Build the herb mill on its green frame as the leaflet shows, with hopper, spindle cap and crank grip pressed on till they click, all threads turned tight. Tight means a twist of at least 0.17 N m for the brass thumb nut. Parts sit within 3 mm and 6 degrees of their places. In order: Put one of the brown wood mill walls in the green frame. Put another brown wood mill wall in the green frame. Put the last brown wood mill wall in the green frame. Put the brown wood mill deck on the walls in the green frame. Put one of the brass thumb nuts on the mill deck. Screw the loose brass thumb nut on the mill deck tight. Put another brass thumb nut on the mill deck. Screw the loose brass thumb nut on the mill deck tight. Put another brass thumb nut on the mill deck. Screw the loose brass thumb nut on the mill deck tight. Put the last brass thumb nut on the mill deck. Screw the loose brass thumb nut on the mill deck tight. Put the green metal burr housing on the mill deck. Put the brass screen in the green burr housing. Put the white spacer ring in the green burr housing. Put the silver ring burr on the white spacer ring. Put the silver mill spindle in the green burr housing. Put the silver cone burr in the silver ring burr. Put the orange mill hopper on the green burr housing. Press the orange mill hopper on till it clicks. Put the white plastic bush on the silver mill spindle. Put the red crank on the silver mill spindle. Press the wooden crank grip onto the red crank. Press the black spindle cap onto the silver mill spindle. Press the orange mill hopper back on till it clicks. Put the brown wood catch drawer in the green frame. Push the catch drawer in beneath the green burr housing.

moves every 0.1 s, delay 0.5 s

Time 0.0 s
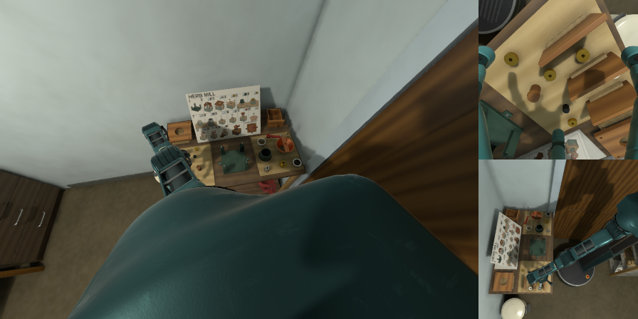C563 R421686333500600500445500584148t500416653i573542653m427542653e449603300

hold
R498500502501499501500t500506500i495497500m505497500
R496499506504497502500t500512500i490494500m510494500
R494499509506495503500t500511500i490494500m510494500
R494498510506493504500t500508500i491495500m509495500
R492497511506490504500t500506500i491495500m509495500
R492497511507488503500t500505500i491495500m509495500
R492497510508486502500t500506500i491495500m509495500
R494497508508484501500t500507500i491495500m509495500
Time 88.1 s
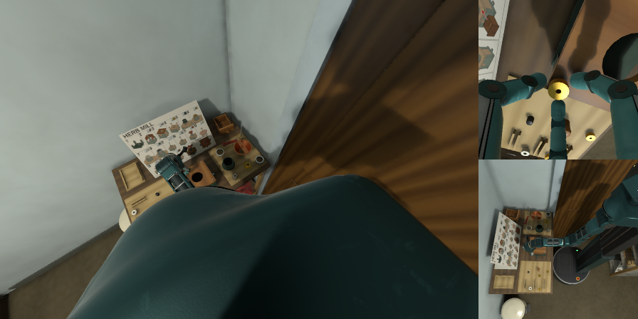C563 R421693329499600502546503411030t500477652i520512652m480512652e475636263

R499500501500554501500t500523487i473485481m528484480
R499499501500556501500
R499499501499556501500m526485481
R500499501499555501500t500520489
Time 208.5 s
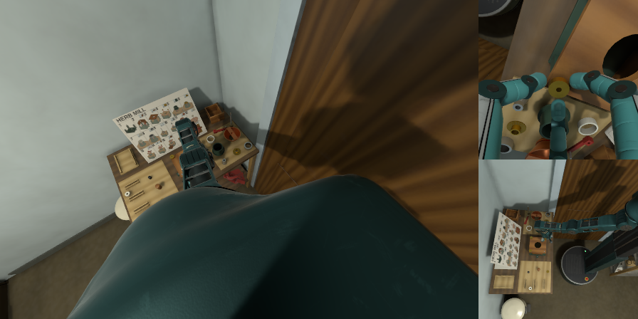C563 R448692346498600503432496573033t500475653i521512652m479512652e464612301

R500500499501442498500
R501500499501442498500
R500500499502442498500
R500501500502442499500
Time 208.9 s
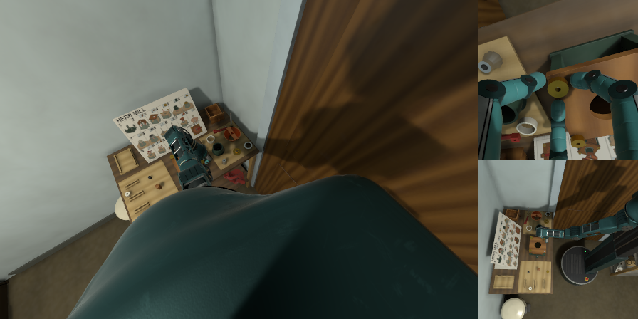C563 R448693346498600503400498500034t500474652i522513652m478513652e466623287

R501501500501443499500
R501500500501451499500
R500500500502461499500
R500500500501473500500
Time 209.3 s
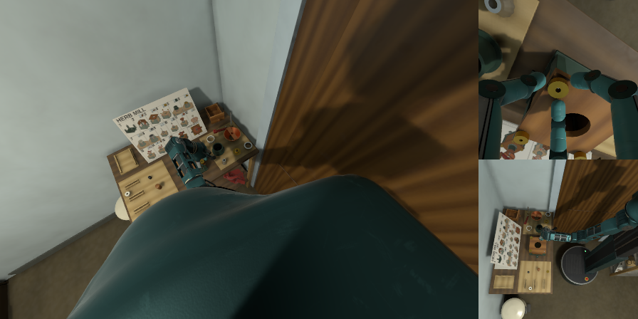C563 R447692346499600502425501434034t500474652i522513652m478513652e471630278

R500500500500483500500
R500500500500492500500
hold
hold
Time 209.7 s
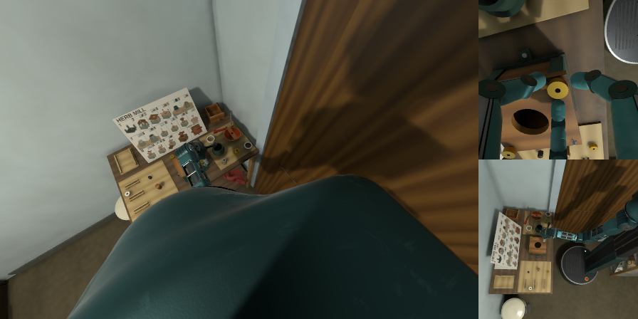C563 R447692346499600503499503400034t500474652i522513652m478513652e480636268

hold
R500501500500501500500t500505500i496498500m504498500
R500502500500502500500m508495500
R500502500500504500500t500505500i496498500m504498500
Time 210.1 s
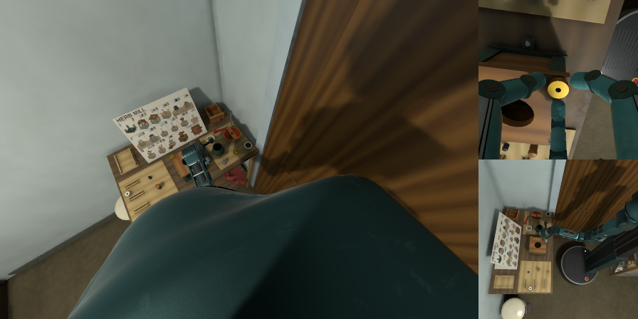C563 R447693346499600503521504402034t500474652i522513652m478513652e481636268

R500501500500506500500t500505500i496498500m504498500
R500500500500513501500t500505500i496498500m499500500
R500500500499521501500t500501500i499500500m501499500
R500500499499535501500t500509495i488493493m513493493
R500501499499547501500t500516491i480489487m522487487
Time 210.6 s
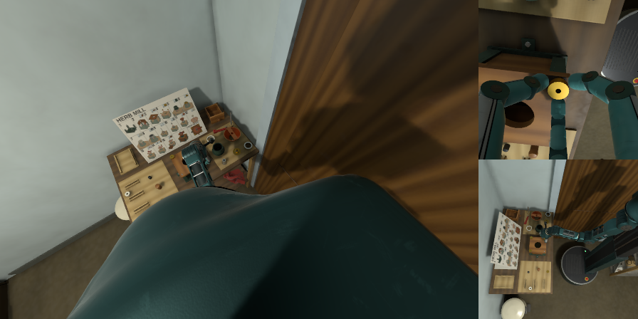C563 R447693346499600504518504402024t500479652i518511652m483510652e481636268

R500500500499554501500t500517491i481489488
R500499500499556502500t500520489i477487485m524486484
R500499500499556502500t500522487i474485482m528484480
R500499500499555502500t500524487i473484481m529483479
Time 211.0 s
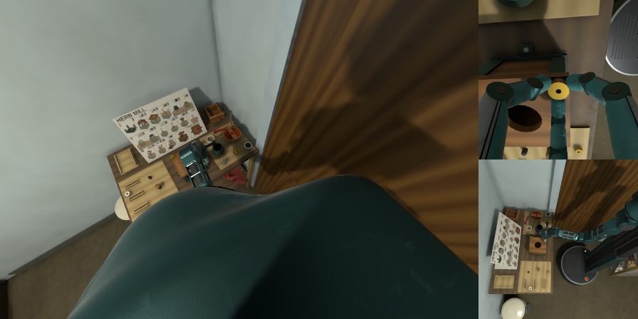C563 R447693346498600503496503400022t500481653i517510653m483510653e480636268

R500499500499555501500t500523487
R499499500499555501500
R499499500499555502500
R500499500499554502500
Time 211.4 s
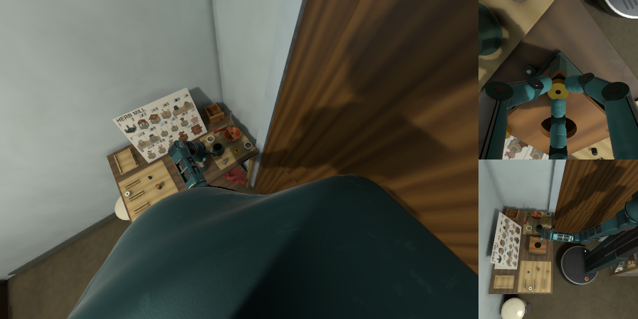C563 R448693346498600503429501430018t500483652i515509651m485509652e473632275

R500499500499554502500
R500499500499555502500
R500499500499555502500
R500499500499555503500
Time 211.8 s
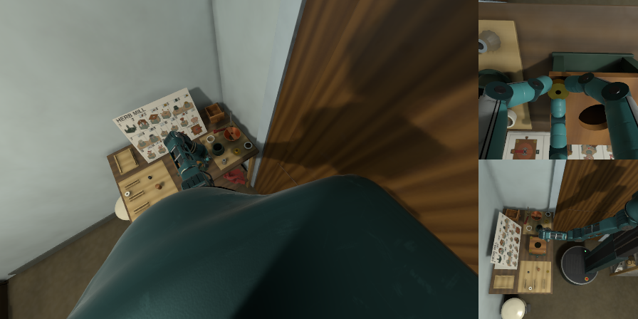C563 R447693346499600504400499500018t500483651i515509651m485509652e465624287

R500499500499555503500
R500499500499555503500
R500499500499555502500
R500499500499555502500
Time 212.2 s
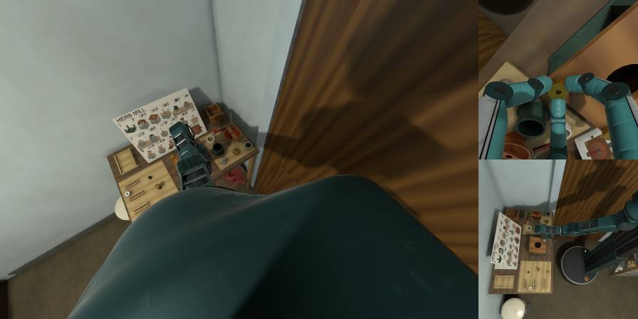C563 R448693346499600504428497569018t500483651i515509651m485509652e463613299

R500499501500555503500
R500499500500555503500
R500499500500555503500
R500499500500555502500
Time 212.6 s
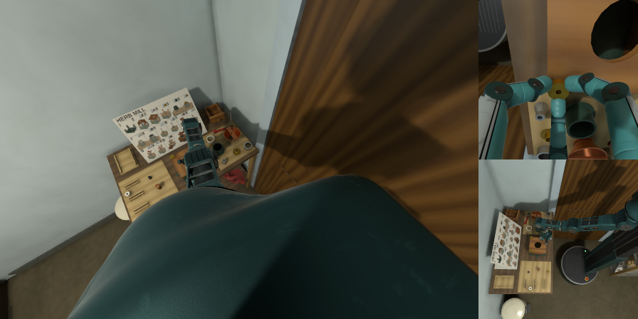C563 R447693346499600503497496600018t500483651i515509651m485509652e468610304

R500499500500555502500
R501499500500555502500
R501499500500554503500
R501499500500554502500
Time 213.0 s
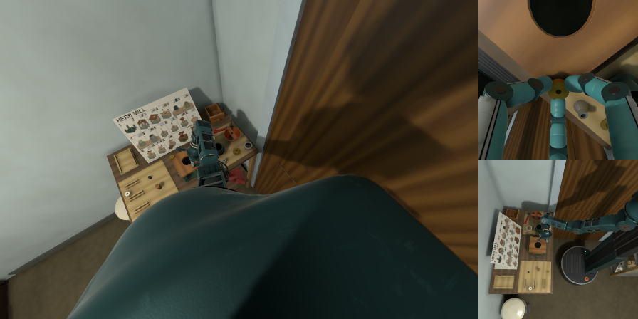C563 R447693346499600503575499566018t500483651i515509651m485509652e479623294

R501499500500555502500
R500499500500553502500
R500498500501545502500
R500498500501534501500
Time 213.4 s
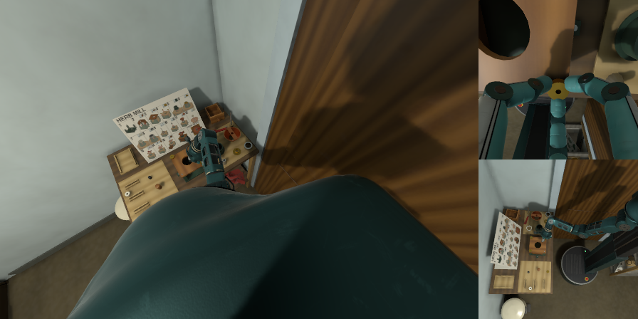C563 R448693346499600503600501504018t500483651i515509651m485509651e482630283

R500498500500519500500
R500498500500507500500t500518491i478488487m523486485
Rt500516492i480489489m521487487
Ri480489488
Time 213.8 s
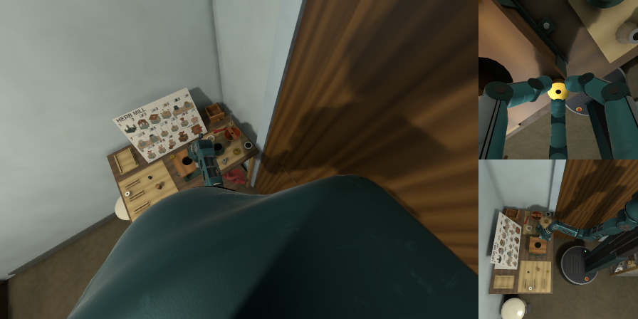C563 R448693346498600503572503430018t500483651i515509651m485509652e483636270

Rt500513494i483491491m517489490
Rt500505498i494497497m506496497
Rt500499500i501500500m499500500
R500498500500498500500
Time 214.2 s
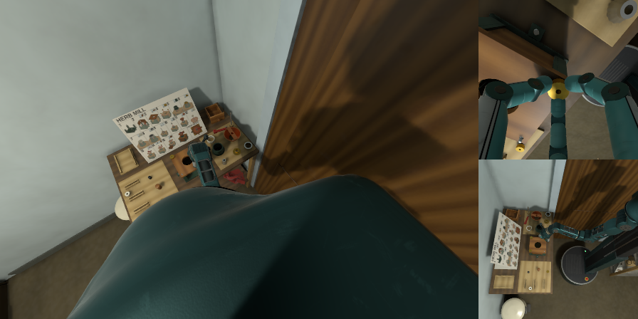C563 R447693346498600503559503419018t500483652i515509652m485509652e483636268

R500498500500496500500t500499499i501501499m499501499
R501499499500489499500t500498499i501501499m499501499
R501500499500479499500t500495500i504502500m496502500
R501500499500463499500t500495501m496503501
R500500500500450498500t500496501i503502501
R500500501501444498500
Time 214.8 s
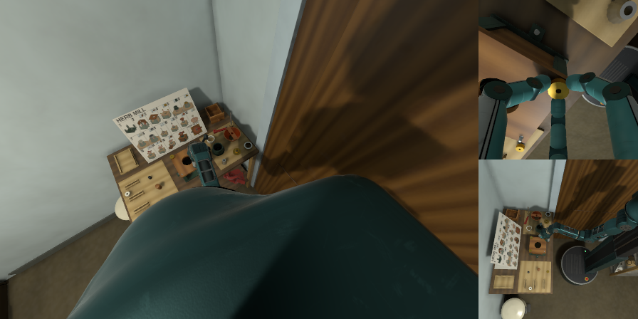C563 R447693346498600504560504420022t500481652i517510652m483510652e483636269

R500500501501442498500
R500500501500442499500i501501500
R499500501500442498500
R499500500500442498500
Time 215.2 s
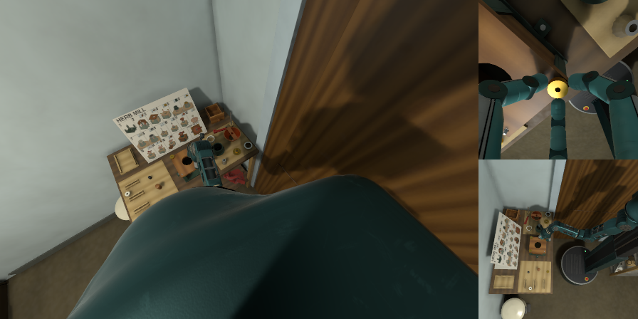C563 R448693346499600503580503441030t500477652i520512652m480512652e484636271

R500500500500441498500
R500499500500441498500
R499499500500442498500
R499499500500443497500
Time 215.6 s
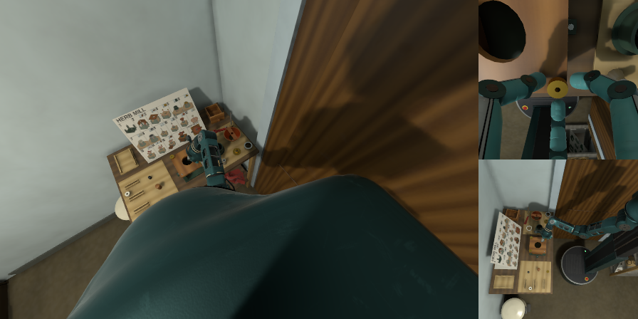C563 R448693346499600504599500517034t500475652i522512652m478513653e482630283

R499499500501442497500
R499499499501442498500
R500500499501442498500
R500500499501442497500
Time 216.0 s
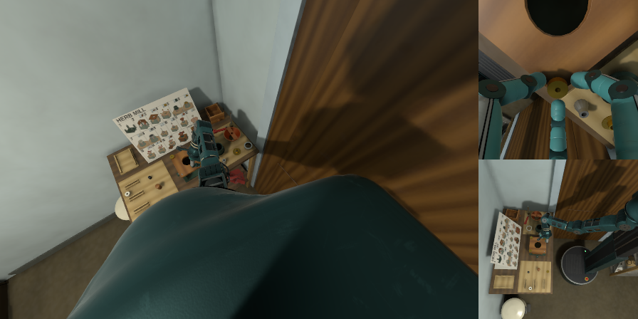C563 R448693346498600504554498584034t500475652i522513652m478513653e477620297

R499500500501441497500
R499500500501442498500
R499500500501442498500
R500501499502442498500
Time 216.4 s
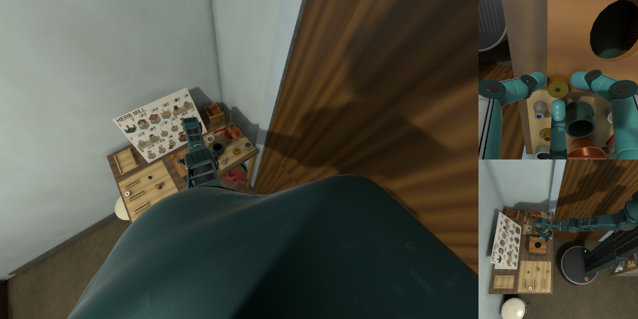C563 R448693346498600504476496597034t500475652i522513652m478513653e468610304

R500501499502442498500
R501500499502442498500
R500500500502442498500
R500500500502442498500
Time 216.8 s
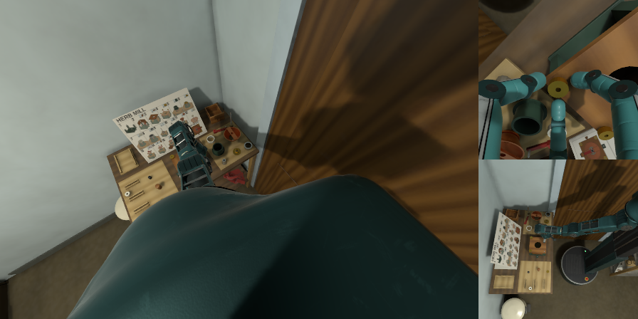C563 R447692346498600503413497549034t500475652i522513652m478513653e463615298

R500500499501442498500
R500500499501442498500
R501501500501443498500
R501500500502451499500
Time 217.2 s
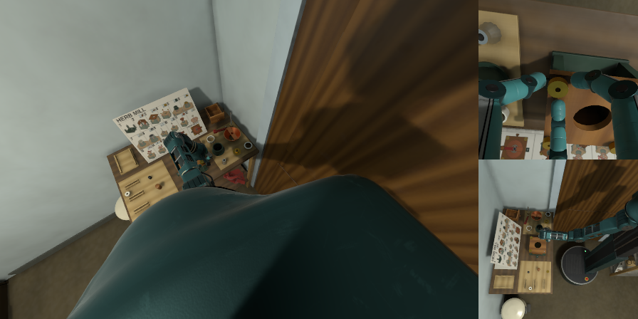C563 R447693346498600503405499470034t500475652i522513652m478513653e467626284

R500500500502461500500
R500500500501473500500
R500500501500483500500
R500501500500492500500
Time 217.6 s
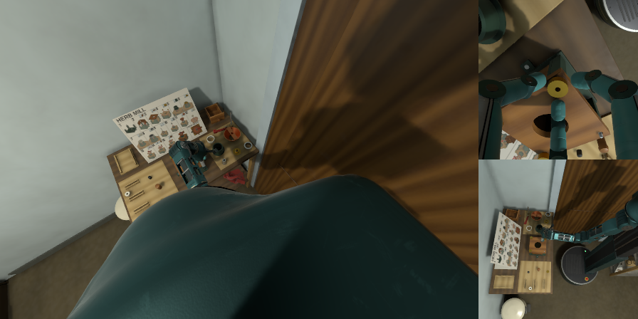C563 R447692346499600502457502410034t500475652i522513652m478513653e475634272

hold
hold
hold
R500501500t500505500i495497500m505497500
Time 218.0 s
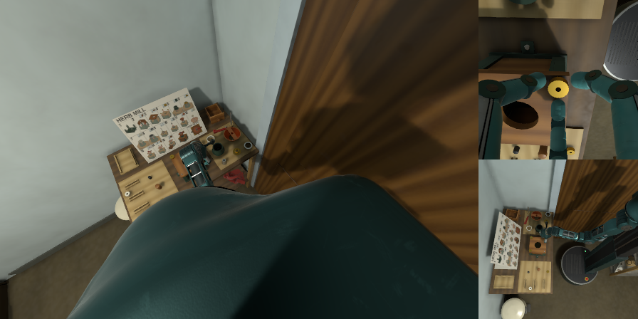C563 R447692346499600504513504401034t500475652i522513652m478513653e480636268

R500502500500502500500i491495500
R500502500500504500500t500505500i496497500m505497500
R500500500500506500500t500505500i495497500m505497500
R500500500499512501500t500503499i496497498m504498498
R500500500499522501500t500510495i485491492m514492492
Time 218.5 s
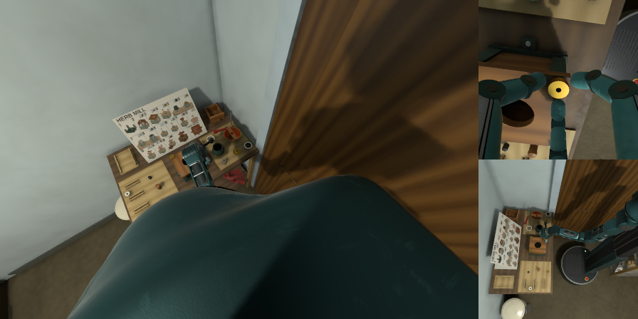C563 R447693346499600504520504402034t500475652i522513652m478513653e481636268

R500500499499537501500t500516491i478487486m522487486
R500500500499550501500i480488487m520488487
R499500500499557501500t500517491i479488486m522487486
R499499500500558501500t500519489i475486483m525485482
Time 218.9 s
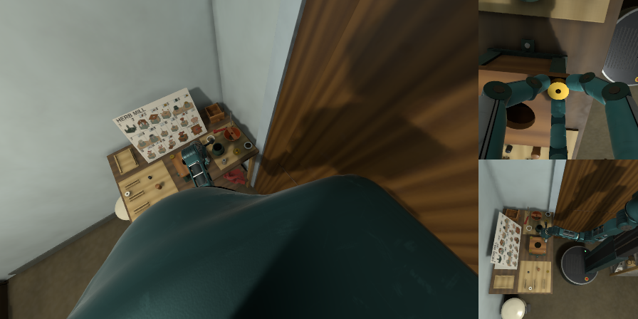C563 R447693346499600504514504401022t500481653i517510653m483510653e480636268

R499499500500558502500t500522487i471483479m529483478
R500499500499558502500t500523487i471483478m530483478
R500499501499558502500t500523486i470483477m530482477
R500499501499558502500
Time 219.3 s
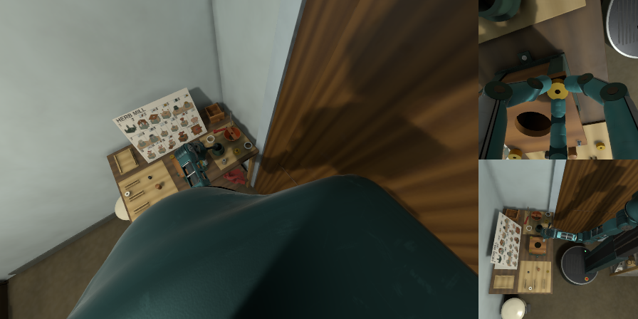C563 R448693346498600503459502409018t500482651i515508652m485509652e474633273

R500499500499558502500
R500499501499558502500t500524486i469482476m531482476
R500499501498558503500i468482475m532481475
R500498501499558503500
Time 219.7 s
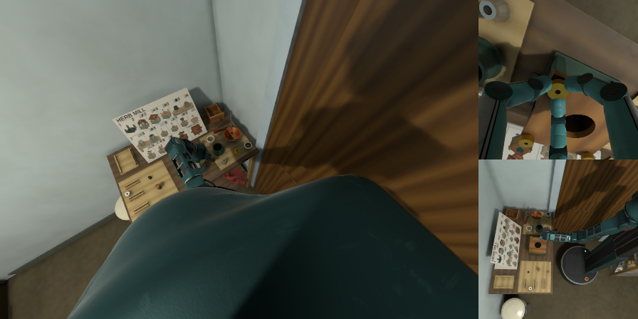C563 R448693346498600504409500458018t500483651i514508652m485509652e468628281

R500498501499558503500
R500498501499558502500
R500499501499559503500
R500499500500559503500
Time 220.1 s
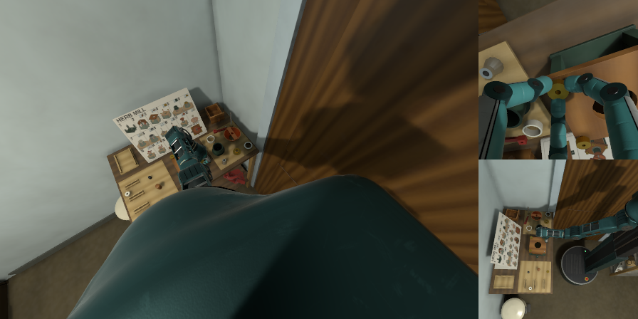C563 R448694346499600504411497546017t500483651i514508652m485509652e463614299

R501498500500558503500
R501499500500556503500
R501499500500548503500
R500498500500536503500
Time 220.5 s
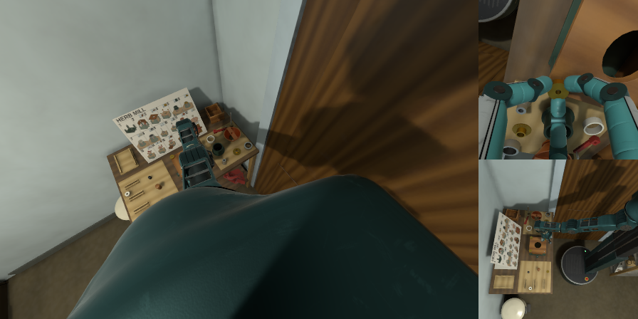C563 R448693346500600503473497596017t500483651i514508652m485509652e468609305

R500498500500521502500
hold
Rt500522487m532482475
Rt500520488i467481475m531482477
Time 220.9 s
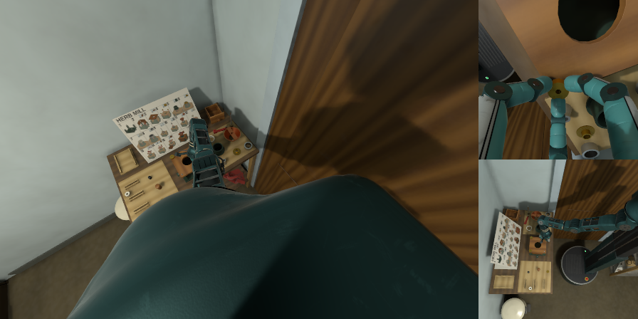C563 R448694346500600503549498587018t500483651i515509652m485509652e476619297

Rt500515492i474485483m524486484
Rt500505498i490495496m509495496
R501499502501500500500t500499500i501500500m500500501
R501498501m499500500
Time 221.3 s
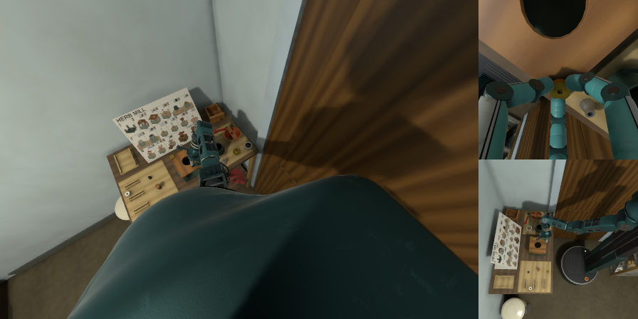C563 R447693346499600502569499573018t500485650i516509652m485509652e478622295

R501498501501497500500t500499499i501501499m499501499
R500498501501489500500t500499499i501501499m498501499
R500499501501479499500t500496499i504503499m496503499
R500500500500464499500t500494500m496503500
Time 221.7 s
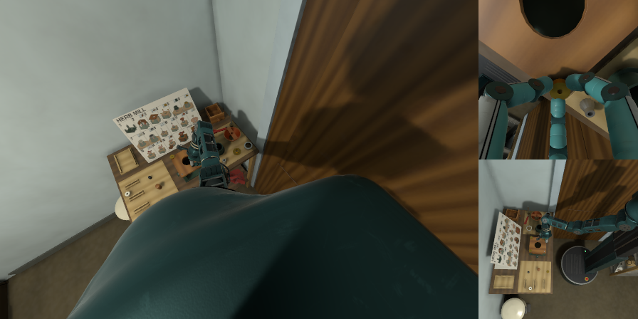C563 R447693346499600503569499573021t500483651i517510653m484509653e478622295

R499500500500452498500t500494501
R499499500501445498500t500497502m498501501
R499500500501444498500
R499500499500444498500
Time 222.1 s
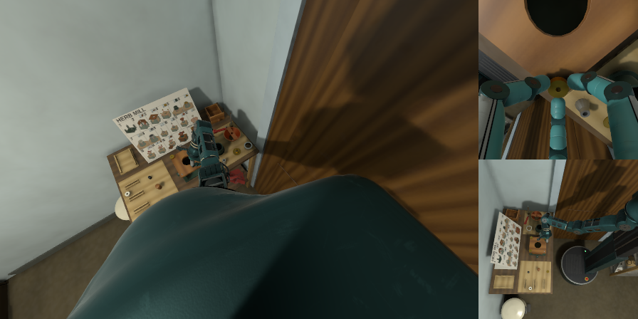C563 R447693346499600504561498579025t500480651i519511652m482510652e478622296

R499499499500443497500
R500499499501443497500
R500500499501444498500
R500500499501444498500
